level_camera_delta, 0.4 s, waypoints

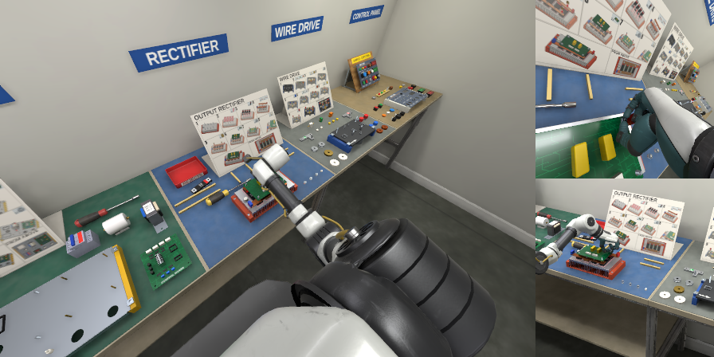R 16 616 599, 1 100 8, 1 -8 100, 1, tips 18 34 105, 18 57 108, 7 43 72, -10 40 64, -21 40 57. Base. Head -39 48. Camera 698, 0 75 67, 100 0 0

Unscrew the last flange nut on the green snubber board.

R498500501500414501499t500504498i500496498m500500498r500501498l500500499 B500500500
